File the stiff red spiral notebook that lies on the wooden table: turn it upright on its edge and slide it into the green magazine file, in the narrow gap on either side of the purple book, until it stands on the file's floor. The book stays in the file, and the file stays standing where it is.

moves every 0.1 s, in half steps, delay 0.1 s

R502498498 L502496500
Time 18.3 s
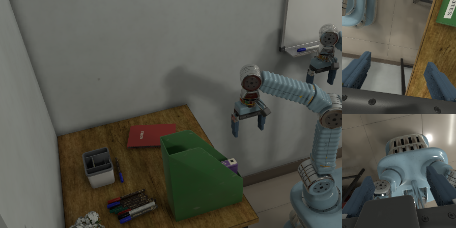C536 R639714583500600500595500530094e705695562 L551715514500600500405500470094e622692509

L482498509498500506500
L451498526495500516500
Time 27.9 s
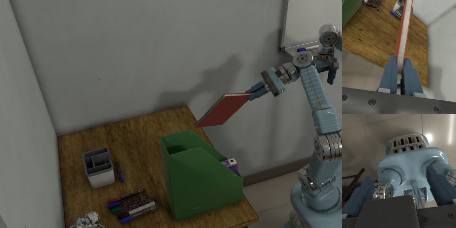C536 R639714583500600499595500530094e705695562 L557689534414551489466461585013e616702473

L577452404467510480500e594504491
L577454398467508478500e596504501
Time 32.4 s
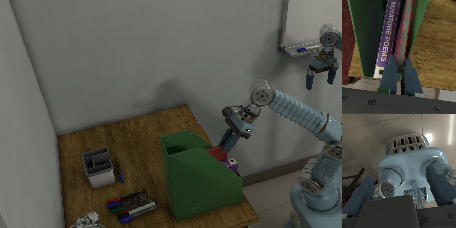C536 R639714583500600500595500530094e705695562 L524706482447583484470500596013e621700477

L502504500
L502508500
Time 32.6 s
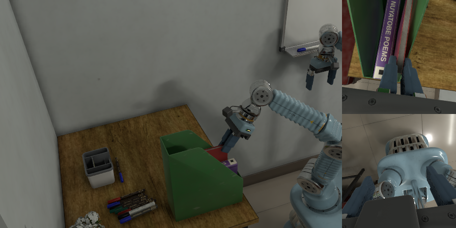C536 R639714583500600500595500530094e705695562 L524706482447583484470500596013e621700476

L502496500500500500519
hold
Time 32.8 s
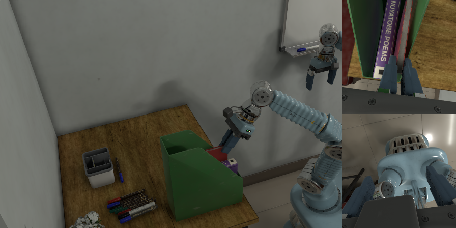C536 R639714583500600500595500530094e705695562 L525706482447583484470500596013e621700476

hold
hold
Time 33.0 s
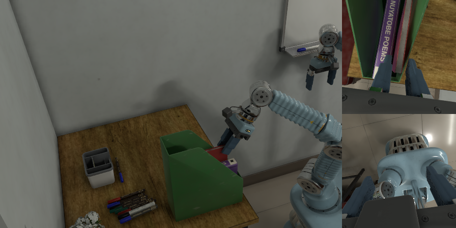C536 R639714582500600500595500530094e705696562 L524706482447583484470500596032e621700477

hold
hold
L504496500
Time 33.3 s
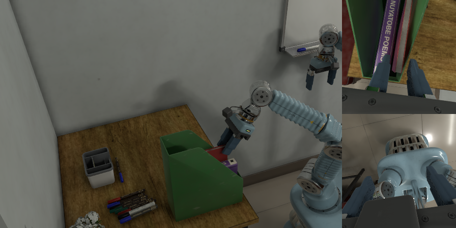C536 R639714583500600500595500530094e705696562 L524706482447583484470500596032e621700477

L514494503
L528488507
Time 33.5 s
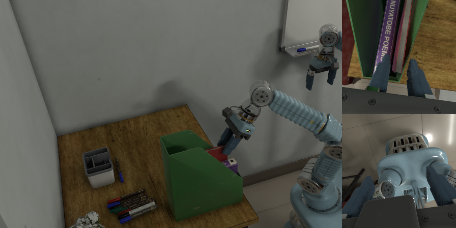C536 R639714583500600500595500530094e705695562 L525706482447583484470500596032e621700476

L547480512
L563474519
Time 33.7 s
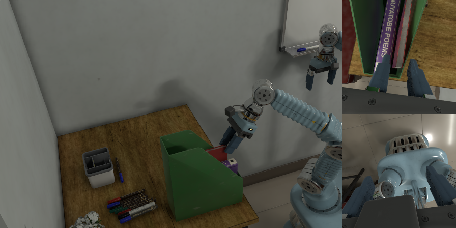C536 R639714583500600500595500530094e705695562 L528705483447583484470500596032e624700476

L581470524
L589468528
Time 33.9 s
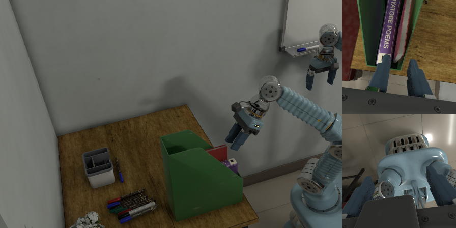C536 R639714583500600500595500530094e705696562 L535702485447583483470500596032e628701475

L587468526
L575472522
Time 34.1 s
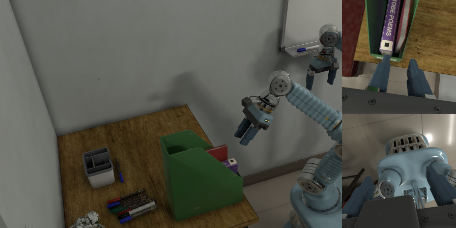C536 R639714583500600500595500530094e705696562 L544700488447583483470500596032e632702475

L549482514
hold
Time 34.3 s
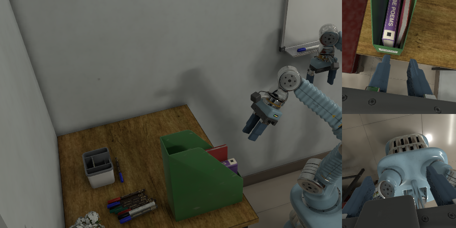C536 R639714583500600500595500530094e705696562 L549698490447583483470500596032e635702475

hold
hold
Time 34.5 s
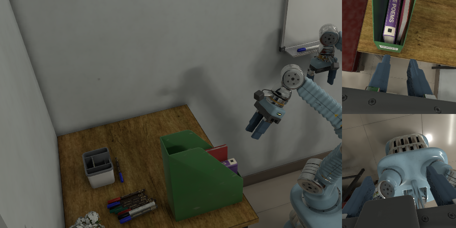C536 R639714582500600500595500530094e705696562 L550698490447583483470500596032e635702475

hold
L502496500
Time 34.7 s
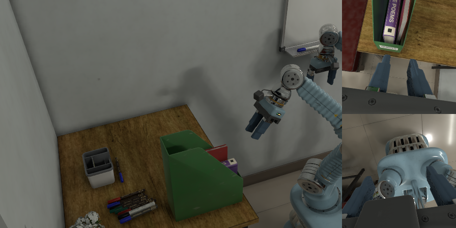C536 R639714582500600500595500530094e705696562 L549698490447583484470500596032e635702475

hold
hold
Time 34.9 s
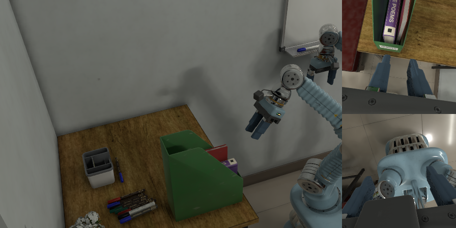C536 R639714582500600500595500530094e705696562 L549698490447583484470500596032e635702475

hold
hold
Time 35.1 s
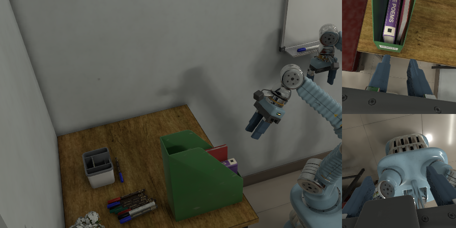C536 R639714582500600500595500530094e705696562 L549698490447583484470500596032e635702475

hold
hold
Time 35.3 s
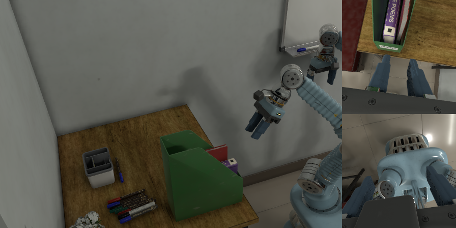C536 R639714582500600500595500530094e705696562 L549698490447583484470500596032e635702475

done
